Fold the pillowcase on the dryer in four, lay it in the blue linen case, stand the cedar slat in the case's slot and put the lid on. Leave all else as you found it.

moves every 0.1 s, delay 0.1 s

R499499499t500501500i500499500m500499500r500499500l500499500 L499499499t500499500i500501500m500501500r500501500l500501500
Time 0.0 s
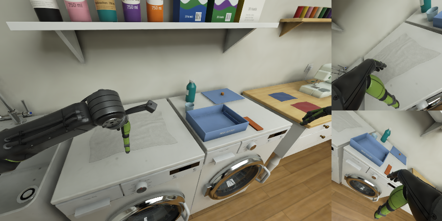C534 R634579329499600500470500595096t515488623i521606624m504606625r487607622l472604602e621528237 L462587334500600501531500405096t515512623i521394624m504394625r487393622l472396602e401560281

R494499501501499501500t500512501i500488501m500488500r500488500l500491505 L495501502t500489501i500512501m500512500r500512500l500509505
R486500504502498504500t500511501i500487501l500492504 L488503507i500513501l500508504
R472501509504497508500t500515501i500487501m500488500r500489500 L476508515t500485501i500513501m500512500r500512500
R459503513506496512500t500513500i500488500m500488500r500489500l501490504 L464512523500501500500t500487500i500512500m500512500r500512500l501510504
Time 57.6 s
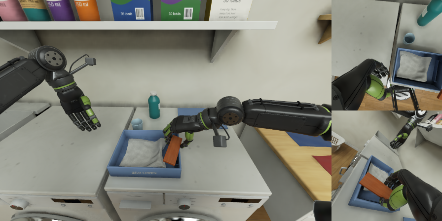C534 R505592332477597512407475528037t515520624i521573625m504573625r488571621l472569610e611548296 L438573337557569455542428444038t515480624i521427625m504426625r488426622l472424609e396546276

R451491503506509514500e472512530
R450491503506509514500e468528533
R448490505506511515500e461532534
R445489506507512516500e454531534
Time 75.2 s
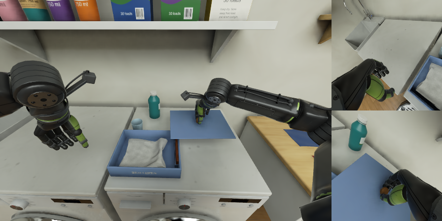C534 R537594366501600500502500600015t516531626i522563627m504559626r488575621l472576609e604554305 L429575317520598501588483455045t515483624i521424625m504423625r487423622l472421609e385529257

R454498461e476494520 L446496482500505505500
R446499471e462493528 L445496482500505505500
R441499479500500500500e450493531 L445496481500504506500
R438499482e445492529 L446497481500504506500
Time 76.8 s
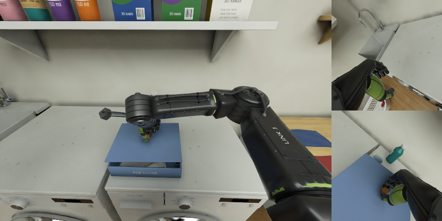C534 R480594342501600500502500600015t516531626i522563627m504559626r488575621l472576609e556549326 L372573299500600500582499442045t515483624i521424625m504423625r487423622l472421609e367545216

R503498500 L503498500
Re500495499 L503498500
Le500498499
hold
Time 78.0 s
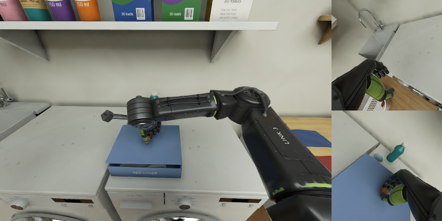C534 R480597342500600499503501600015t516531626i522563627m504559626r488575621l472576609e556549326 L373573299500600500582499443045t515483624i521424625m504423625r487423622l472421609e367545216

R502504499
R502504499
R501504499
R501503499
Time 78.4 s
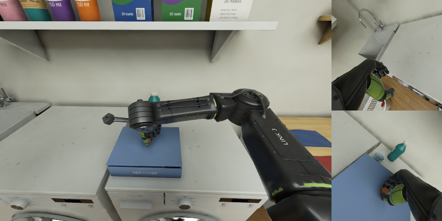C534 R481600342499600499503501600015t516531626i522563627m504559626r488575621l472576609e557551326 L373573299500600500582499443045t515483624i521424625m504423625r487423622l472421609e367545216

R501503499
R501503499
R501504499
R502504499
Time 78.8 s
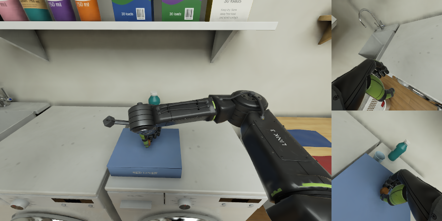C534 R480602341499600499503501600015t516531626i522563627m504559626r488575621l472576609e557552326 L373573299500600500582499443045t515483624i521424625m504423625r487423622l472421609e367545216

R502504499
R502504500
R501498499
hold
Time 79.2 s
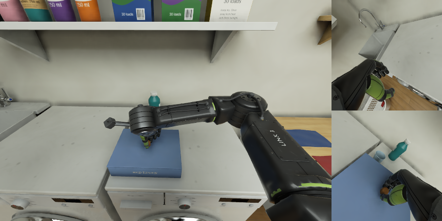C534 R480603342499600499503501600015t516531626i522563627m505559626r488575621l472576609e557553327 L373573300500600500582500443045t515483624i521424625m504423625r487423622l472421609e367545216

R501499500
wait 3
Rt498505498i499493498m500500499
Rt499502500i500497500m499500500
Rt500499500i500501500m500501500r500501500l500501500
Rt500498500i500503500m500502500r500503500l500503500
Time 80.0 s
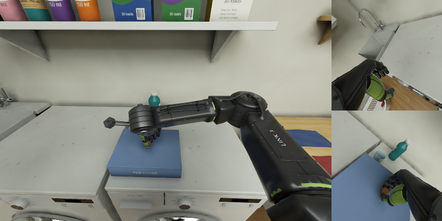C534 R480603342499600499503501600017t516529626i522563628m504560626r488575621l472576609e557553327 L373573300500600500582499443045t515483624i521424625m504423625r487423622l472421609e367545216

Rt500496500i500505500m501505500r500506500l500506500
Rt500488498i499515498m501513499r500515500l500513500
Rt500487498i499514498m500514499r500515500
Rt499491498i499509498m500512499r500508500l500506500
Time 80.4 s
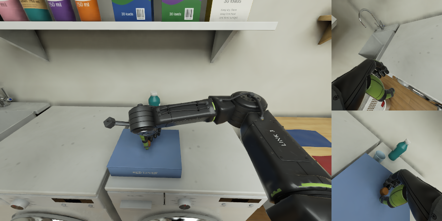C534 R480603342499600499503501600033t516522625i521572627m505568625r488585622l472587609e557553327 L373573300500600500582499443045t515483624i521424625m504423625r487423622l472421609e367545216

Rt499497499m499506500r500499500l500498500
Ri500499500r500493500l500494500
Rr500491500l500492500
Rr500490500
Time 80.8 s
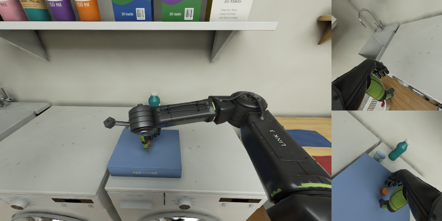C534 R480603342499600499503501600046t515516624i521577625m504577625r488586622l472585609e557553327 L373573300500600500582499443045t515483624i521424625m504423625r487423622l472421609e367545216

Rl500495500
R501498499
R501496499
R502490500
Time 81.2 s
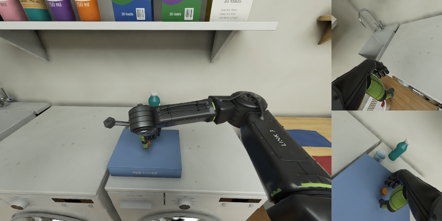C534 R480602341499600499503501600046t515516624i521577625m504577625r488578622l472579609e557553327 L373573300500600500582499443045t515483624i521424625m504423625r487423622l472421609e367545216

R503483499
R508474498
R516466497
R525463496
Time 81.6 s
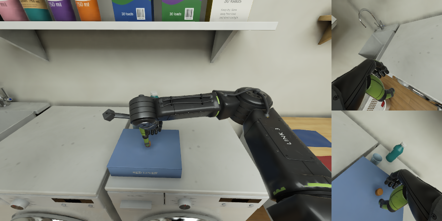C534 R483594341499600499503501600046t515516624i521577625m504577625r488577622l472579609e558549326 L373573300500600500582499443045t515483624i521424625m504423625r487423622l472421609e367545216

R533463495e530476490
R536466494e534471486
R535469494e532479486
R527476495
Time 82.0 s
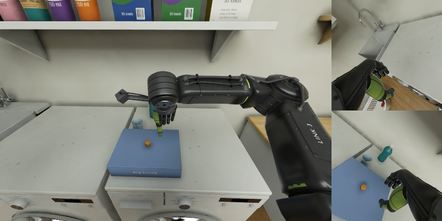C534 R496579339499600499503501600046t515516624i521577625m504577625r488577622l472579609e570540322 L373573300500600500582499442045t515483624i521424625m504423625r487423622l472421609e367545216

R517484497
R509491499
hold
hold
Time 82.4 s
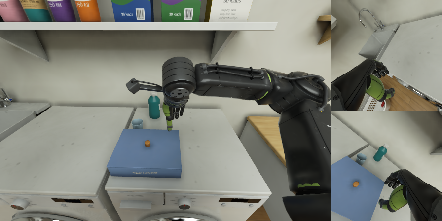C534 R502573338499600499503501600046t515516624i521577625m504577625r488577622l472579609e578537319 L373573300500600500582499443045t515483624i521424625m504423625r487423622l472421609e367545216

hold
hold
hold
hold
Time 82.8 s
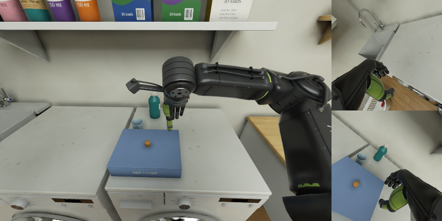C534 R502573338499600499503501600046t515516624i521577625m504577625r488577622l472579609e578537319 L373573300500600500582499443045t515483624i521424625m504423625r487423622l472421609e367545216

hold
hold
hold
hold
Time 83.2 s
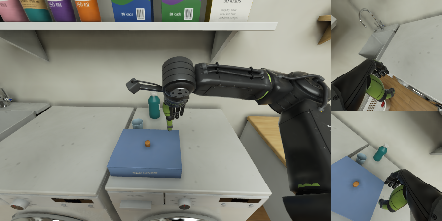C534 R502573338499600499503501600046t515516624i521577625m504577625r488577622l472579609e578537319 L373573300500600500582499443045t515483624i521424625m504423625r487423622l472421609e367545216

done
